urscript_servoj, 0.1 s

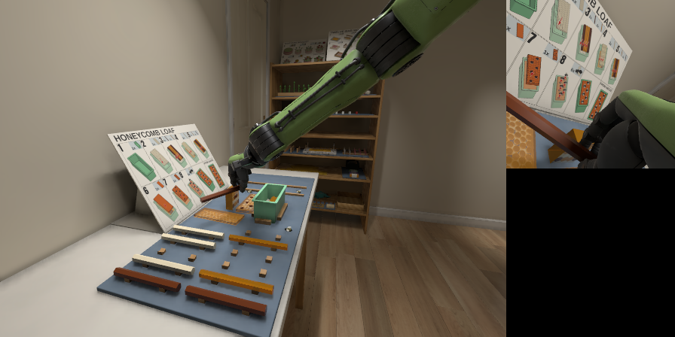R joints -26 59 58 -43 99, 195 -773 103, -12 -34 -93, 19 -93 31, 9, tips 15 35 125, 24 59 126, 6 59 125, -10 42 56. Torso joints 880. Base. Camera 422 -135 330, -38 -89 -25, -92 39 -1
servoj([-0.4562, 1.0367, 1.0198, -0.7565, 1.7298])
rq_move(231)
set_thumb([0.015, 0.035, 0.125])
set_index([0.024, 0.059, 0.126])
set_middle([0.006, 0.059, 0.125])
set_ring([-0.010, 0.042, 0.056])
set_torso([0.880])
set_base([0.000, 0.000, 0.0000])

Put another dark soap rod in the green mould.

servoj([-0.6635, 1.1390, 0.9522, -0.4427, 1.7520])
rq_move(255)
set_thumb([0.016, 0.049, 0.120])
set_index([0.022, 0.051, 0.124])
set_middle([0.006, 0.053, 0.123])
set_base([0.000, 0.000, 0.0005])
